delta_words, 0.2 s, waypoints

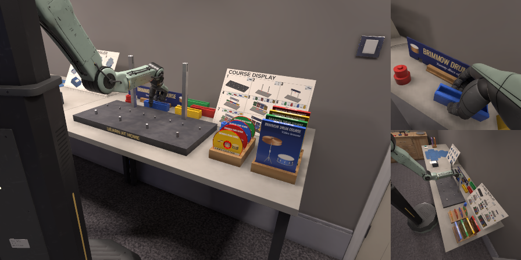R -221 455 1358, -28 95 13, 39 0 92, 31, tips 20 30 149, 31 80 150, 8 80 150, -14 49 74. Base. Camera 485, 2 41 91, 100 -4 0

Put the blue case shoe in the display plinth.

R right 2 up 21 near 8 close 15t502519495i499489497m500491497r500501497 B500500500
